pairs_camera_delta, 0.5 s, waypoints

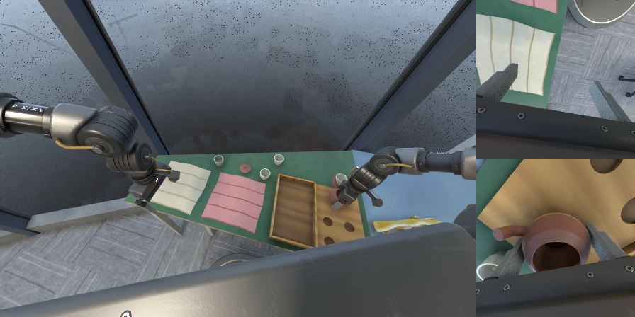R 466 188 729, 0 61 79, -68 58 -45, 90. L -260 123 549, 0 61 79, -30 76 -58, 110. Base. Camera 732, 0 -61 -79

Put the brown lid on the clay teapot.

R: position x=+1 y=+1 z=+1 rotation rx=+0.1 ry=+0.0 rz=+0.0 grip=+20 | L: position x=+0 y=+0 z=+0
